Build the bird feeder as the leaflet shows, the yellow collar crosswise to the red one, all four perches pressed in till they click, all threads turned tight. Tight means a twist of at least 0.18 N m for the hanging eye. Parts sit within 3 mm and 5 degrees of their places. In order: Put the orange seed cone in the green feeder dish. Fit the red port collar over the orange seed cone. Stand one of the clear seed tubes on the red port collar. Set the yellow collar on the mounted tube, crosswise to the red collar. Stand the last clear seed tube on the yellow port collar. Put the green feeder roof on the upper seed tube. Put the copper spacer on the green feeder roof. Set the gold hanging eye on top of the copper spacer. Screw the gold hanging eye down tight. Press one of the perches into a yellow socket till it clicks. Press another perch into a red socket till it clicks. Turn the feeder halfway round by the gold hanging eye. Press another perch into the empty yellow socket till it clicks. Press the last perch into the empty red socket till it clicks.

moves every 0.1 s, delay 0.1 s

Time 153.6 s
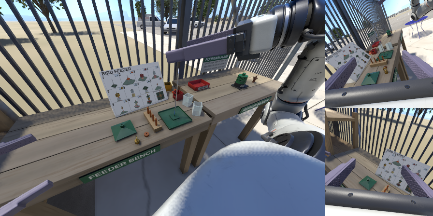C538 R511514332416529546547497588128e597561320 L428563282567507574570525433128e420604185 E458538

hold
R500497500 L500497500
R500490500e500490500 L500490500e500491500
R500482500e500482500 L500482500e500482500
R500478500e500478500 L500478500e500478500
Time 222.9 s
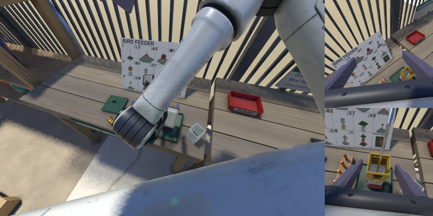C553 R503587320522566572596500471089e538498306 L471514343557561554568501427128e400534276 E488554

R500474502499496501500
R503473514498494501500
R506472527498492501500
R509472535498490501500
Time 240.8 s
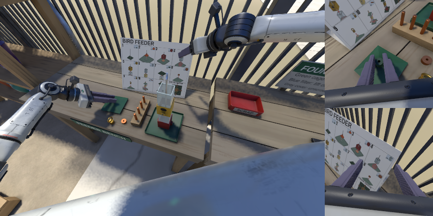C553 R531569385472562573593500536089e611512295 L430621355564564542554500416021e391573252 E488554

L501484500
L504477498500500499500
L510469497
L516462495500500498500
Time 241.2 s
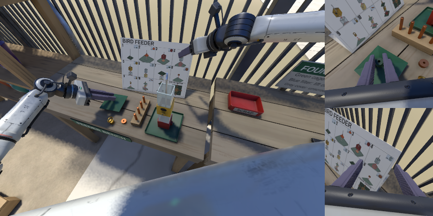C553 R531569385472562573593500536089e611512295 L431615355565564542554500416021e389571251 E488554

L522458492501501498500e494495496
L526457490501501497500
L528456489
L530455489501501498500
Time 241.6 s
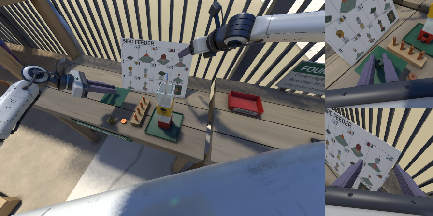C553 R531569385471562573593500536089e611512295 L440597352566562542554499416021e386569250 E488554

L531455488501501498500
L530455488
L529455488500501498500
L530456487
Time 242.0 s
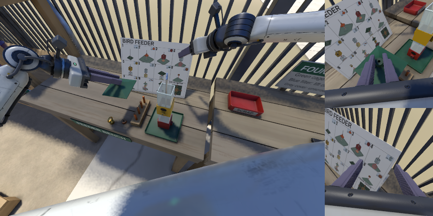C553 R531569385472562573593500536089e611512295 L452580347568560542554499416021e385564252 E488554

L531456487
L531456487500502499500
L532457486
L532459485500502500500
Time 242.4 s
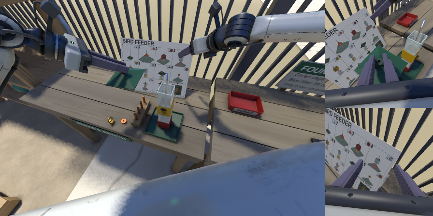C553 R531569385472562573593500536089e611512295 L467558341569559541552498415021e386557258 E488554

L533460484
L535462484500502501500
L537466482
L539471481500502501500
